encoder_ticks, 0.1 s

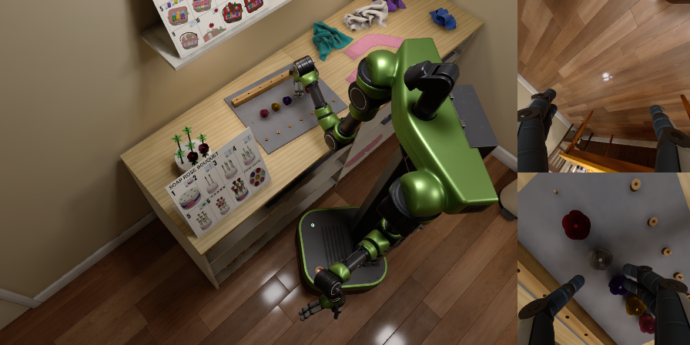R joints 63 4 120 -16 -87 -159, 248 -622 913, 0 0 -100, -2 100 0, 54, tips 0 -36 146, 12 35 147, -12 35 146. L joints 33 -23 126 -28 -108 -33, 281 427 805, 33 34 -88, -94 6 -33, 126, tips 0 75 145, 12 -74 147, -12 -74 147. Torso joints 605. Base. Camera 546 596 2367, -4 -46 -88, -100 8 1
2769,2096,3414,1865,1055,239,54,0,-36,146,12,35,147,-12,35,146,2424,1785,3477,1730,814,1667,126,0,75,145,12,-74,147,-12,-74,147,605,0,0,2048

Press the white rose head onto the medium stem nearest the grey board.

2774,2098,3409,1856,1057,243,54,0,-35,145,12,35,147,-12,36,146,2424,1785,3476,1730,814,1667,126,0,75,145,12,-74,147,-12,-74,147,605,0,0,2048
